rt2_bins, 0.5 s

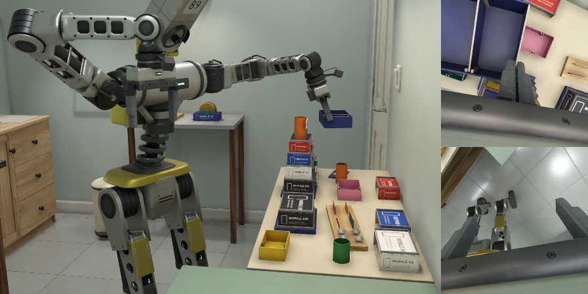R 361 -294 375, 0 0 -100, 0 -100 0, 110. L 335 526 268, 26 22 -94, 64 -77 0, 1. Base. Camera 1299 -1067 577, -67 71 -22, 73 68 -2

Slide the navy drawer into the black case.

0 128 129 128 128 128 128 0 127 129 129 128 128 128 255 128 128 120
